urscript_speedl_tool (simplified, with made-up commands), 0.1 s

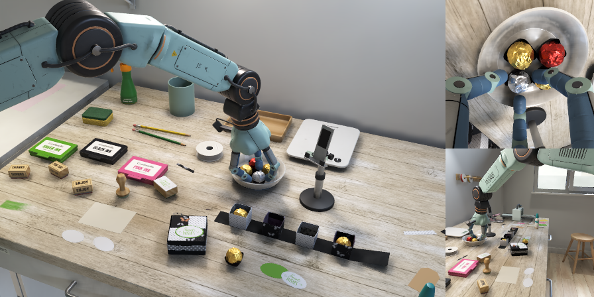R 88 704 964, 22 97 9, 90 -24 37, 36, tips 0 -26 146, 23 13 146, -23 13 146. Camera 740, 0 55 83, 100 -1 0

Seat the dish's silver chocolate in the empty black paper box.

speedl(in_tool([0.000, 0.000, 0.000, 0.00, 0.00, 0.00]), a=5)
rq_move(198)
set_thumb([0.000, 0.041, 0.000])
set_index([-0.043, -0.022, -0.001])
set_middle([0.043, -0.023, -0.001])
